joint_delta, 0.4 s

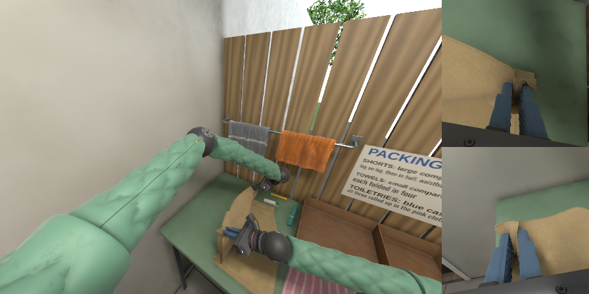R joints 50 42 -84 131 -157 31 33, 538 91 217, 32 85 -41, 94 -35 0, 10. L joints 93 1 -126 70 -101 87 -39, 900 -16 157, 22 60 -77, 94 -35 0, 10. Torso joints 831. Base. Camera 155 18 819, 86 22 -46, 25 -97 -1

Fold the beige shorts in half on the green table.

R422541547507532478414495 L487484503486502499506496 T499
